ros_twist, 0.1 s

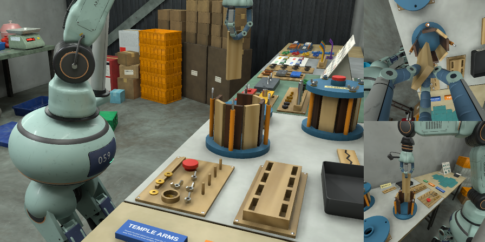R 391 299 374, 0 0 -100, 77 -64 1, 5, tips 0 -15 145, 4 7 143, -6 6 143. Base. Camera 698 -905 516, -36 87 -33, 92 38 0

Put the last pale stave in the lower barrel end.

twist: {linear: {x: -0.066, y: 0.096, z: -0.225}, angular: {x: 0.00, y: -0.01, z: -0.16}}
gripper: {position: 0.039}
thumb: {thumb_x: 0.000, thumb_y: 0.000, thumb_z: 0.000}
index: {index_x: 0.000, index_y: 0.000, index_z: 0.000}
middle: {middle_x: 0.000, middle_y: 0.000, middle_z: 0.000}
cmd_vel: {linear: {x: 0.000, y: 0.000}, angular: {z: 0.00}}
